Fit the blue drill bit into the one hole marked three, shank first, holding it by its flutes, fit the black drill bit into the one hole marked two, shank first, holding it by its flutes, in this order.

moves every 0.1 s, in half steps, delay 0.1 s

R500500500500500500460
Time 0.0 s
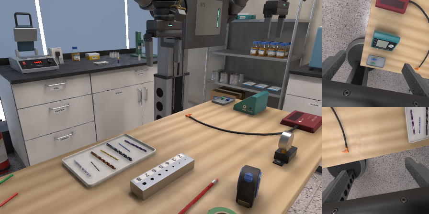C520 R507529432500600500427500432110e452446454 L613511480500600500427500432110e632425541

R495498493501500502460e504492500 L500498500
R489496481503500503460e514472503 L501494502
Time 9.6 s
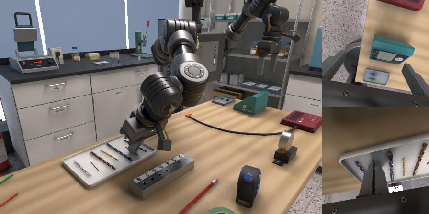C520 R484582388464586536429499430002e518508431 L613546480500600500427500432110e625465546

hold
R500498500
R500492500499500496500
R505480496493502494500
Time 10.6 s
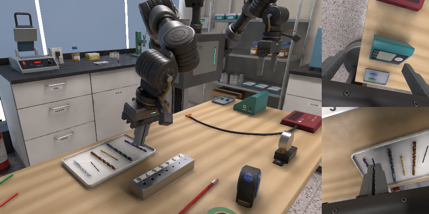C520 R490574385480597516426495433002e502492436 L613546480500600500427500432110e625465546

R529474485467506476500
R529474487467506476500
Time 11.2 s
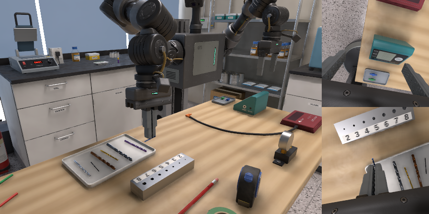C520 R498567380503599483421492439002e471486447 L613546480500600500427500432110e625466546

R526490484467506476500
R525492482467506476500
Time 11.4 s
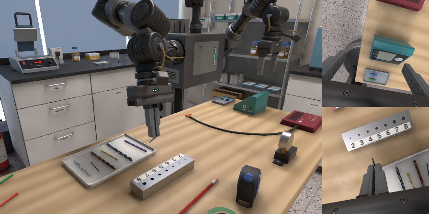C520 R501566379511595472419492442002e463488450 L613546480500600500427500432110e625466546

R525494482468506478500
R527494481468506478500
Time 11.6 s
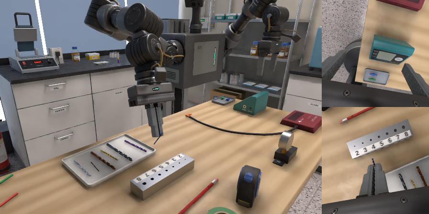C520 R503565377518591461417493444002e456493452 L613546480500600500427500432110e625466546

R527494481468504478500
R525496482468504478500
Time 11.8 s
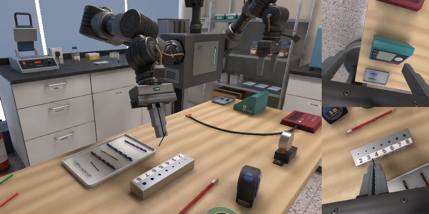C520 R506565375524584452416493447002e450499454 L613546480500600500427500432110e625466546

R525496482468506478500
R530498482467506476500e467562514
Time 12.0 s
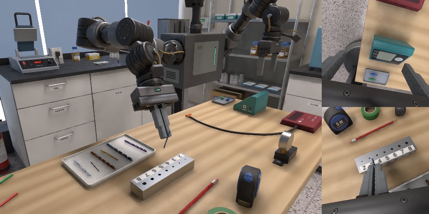C520 R508564373529576442414494449002e444508455 L613546480500600500427500432110e625466546

R532498482467506476500
R525502482471504479500
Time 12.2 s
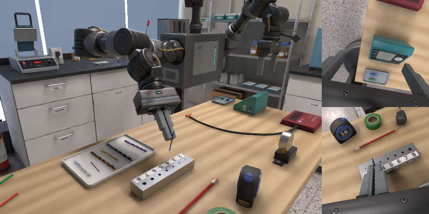C520 R511564371534567434413496451002e441516456 L613546480500600500427500432110e625466546

R520510484475504484500
R513518484482502487500
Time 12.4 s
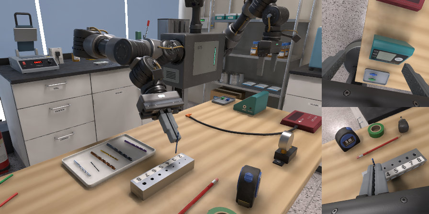C520 R513564370536560428412497453002e439516458 L613546480500600500427500432110e625465546

R508522486488502492500
R503516490
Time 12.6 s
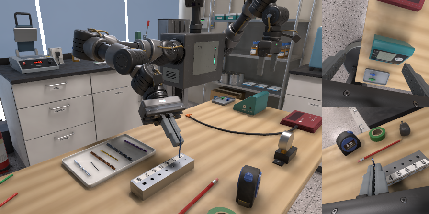C520 R515567368539552424411498454002e439517458 L613546480500600500427500432110e625465546

R501510497
hold
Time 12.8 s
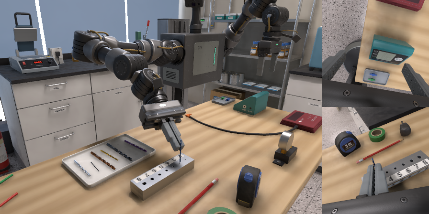C520 R515568367539551423411498454002e439518458 L613546480500600500427500432110e625465546

hold
R500500500
hold
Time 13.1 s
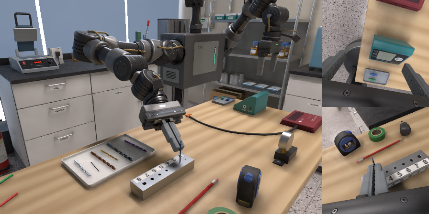C520 R515569367539551423411498454002e439518458 L613546480500600500427500432110e625465546

hold
R499500503499502498509
R498502505
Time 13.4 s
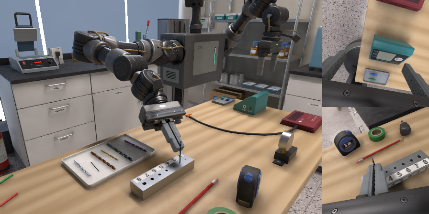C520 R515569367539551423411498454002e439518458 L613546480500600500427500432110e625465546

R497502503499502498500
R499502503
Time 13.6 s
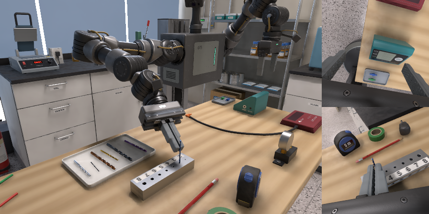C520 R515569367538550422411499455002e439518458 L613546480500600500427500432110e625465546

R500504500
hold
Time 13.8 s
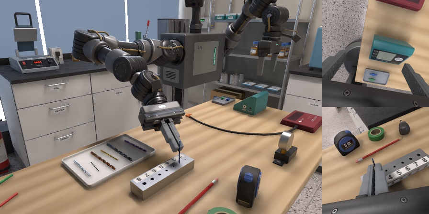C520 R515569367538550422410499455003e439518458 L613546480500600500427500432110e625465546

R500504500
hold
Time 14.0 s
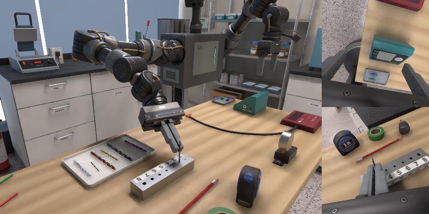C520 R515570367538550422410499455003e439518458 L613546480500600500427500432110e625465546

hold
hold
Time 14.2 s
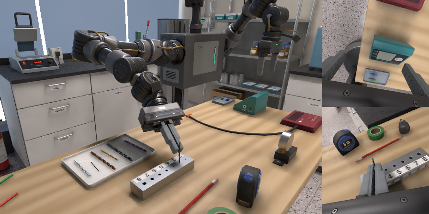C520 R515570367538550422410499455003e439518458 L613546480500600500427500432110e625465546

R502502499
R502504499
R502506499
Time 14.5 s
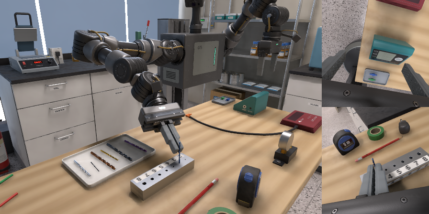C520 R515570367538550422410499455003e439518458 L613546480500600500427500432110e625465546

R500508500
R501508502
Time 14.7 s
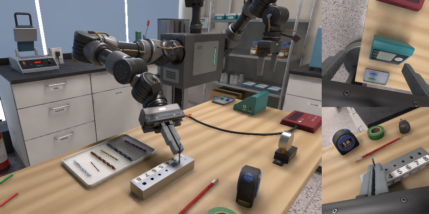C520 R515571367538550422410499455003e439518458 L613546480500600500427500432110e625465546

R501508502
R500506500
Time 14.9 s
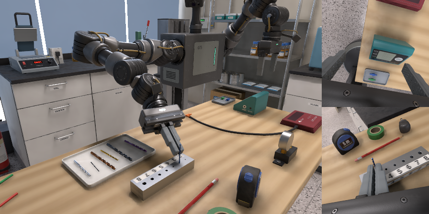C520 R515572367538550422410499455003e439519458 L613546480500600500427500432110e625465546

R500506500
R500508500
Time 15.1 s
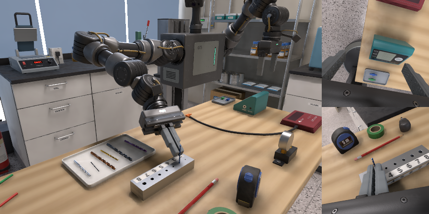C520 R515572367538550422410499455003e439519457 L613546480500600500427500432110e625465546

R500510500
R500508500
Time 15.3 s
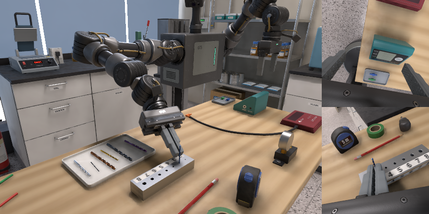C520 R515573367538550422411499455003e439519457 L613546480500600500427500432110e625465546

R498508501
R500508500
